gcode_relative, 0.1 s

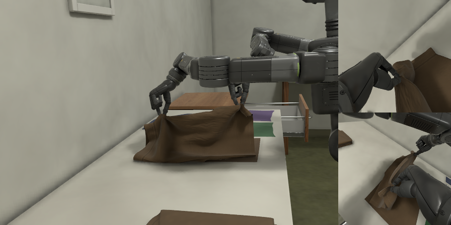R 327 126 977, -17 29 -94, 86 51 0, 0, tips 14 45 125, 16 59 126, 7 45 63, -10 43 56, -22 42 51. L 626 216 942, -12 27 -95, -92 -39 0, 0, tips 17 -34 125, 17 -47 124, 6 -45 63, -10 -43 56, -22 -42 51. Base. Camera -37 1315 1227, 48 -85 -21, -88 -48 -7

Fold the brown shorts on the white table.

T1 G91 G1 X1.4 Y-9.4 Z-8.9 A1.2 B1.2 C-0.9 S0.0
T2 G91 G1 X1.4 Y-6.9 Z-6.5 A1.0 B0.4 C0.0 S0.2
